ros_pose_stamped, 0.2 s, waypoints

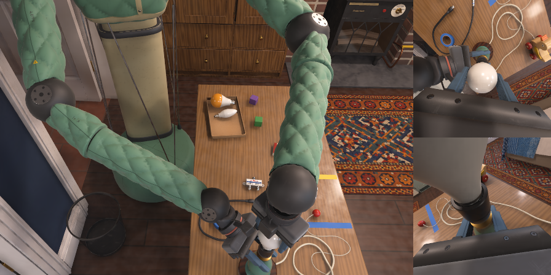R 992 270 109, 62 58 -53, 69 -73 0, 35. L 980 259 242, -1 0 -100, 89 46 -1, 60. Base. Camera 1230 40 930, -63 15 -76, 22 97 1
right_pose: {position: {x: 0.9917, y: 0.2698, z: 0.1091}, orientation: {x: -0.813, y: -0.324, z: -0.451, w: 0.177}}
right_gripper: {position: 0.0352}
left_pose: {position: {x: 0.9801, y: 0.2590, z: 0.2423}, orientation: {x: -0.522, y: -0.853, z: 0.001, w: 0.003}}
left_gripper: {position: 0.0599}
base: {forward: 0.0000, left: 0.0000, turn_left: 0.000}

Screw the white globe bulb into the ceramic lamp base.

right_pose: {position: {x: 0.9914, y: 0.2701, z: 0.1090}, orientation: {x: -0.813, y: -0.324, z: -0.451, w: 0.177}}
right_gripper: {position: 0.0311}
left_pose: {position: {x: 0.9800, y: 0.2592, z: 0.2421}, orientation: {x: -0.523, y: -0.852, z: 0.001, w: 0.003}}
left_gripper: {position: 0.0559}
